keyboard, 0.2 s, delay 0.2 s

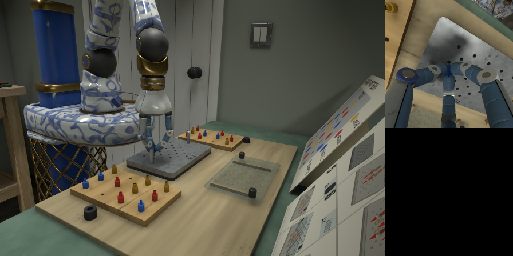R -94 231 610, 0 100 1, 49 0 87, 7, tips 0 -12 146, 10 5 146, -10 5 146. Base. Camera 301, 1 28 96, 100 -3 0

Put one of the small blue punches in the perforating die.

> f5 w1 x7
